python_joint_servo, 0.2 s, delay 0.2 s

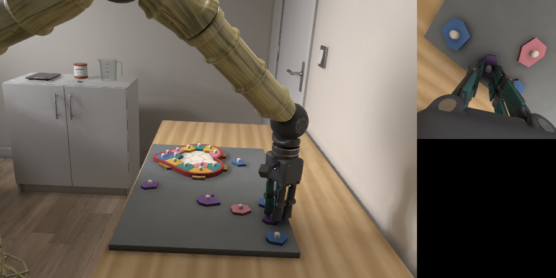R joints 129 44 6 82 -43 -49 4, 767 -616 844, 0 0 -100, 10 99 0, 22. Torso joints 616. Base. Camera 163 -1203 1310, 52 79 -33, 84 -54 4
arm.servo_j([2.245, 0.764, 0.108, 1.423, -0.748, -0.859, 0.067])
arm.gripper.move(0.022)
torso.move(0.616)
base.move(0.000, 0.000, 0.000)

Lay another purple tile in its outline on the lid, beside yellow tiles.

arm.servo_j([2.243, 0.762, 0.111, 1.422, -0.746, -0.859, 0.068])
arm.gripper.move(0.000)
